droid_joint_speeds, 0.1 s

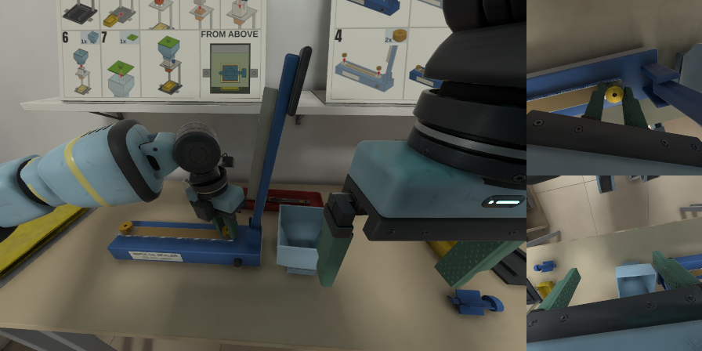R joints 157 35 -76 122 -53 101 -86, 346 -120 987, 0 0 -100, 0 100 0, 110. L joints 132 29 -85 100 97 -90 -136, 526 82 828, 1 -12 -99, -46 -88 11, 26. Torso joints 234. Base. Camera 255 0 1153, 84 0 -54, 0 -100 0

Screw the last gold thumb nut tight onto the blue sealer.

[0.00, 0.00, 0.00, 0.00, 0.00, 0.00, 0.00, 0.00, 0.00, 0.00, 0.03, -0.02, 0.04, -0.01, 0.29, 0.68, 0.000, 0.000, 0.000, 0.00]
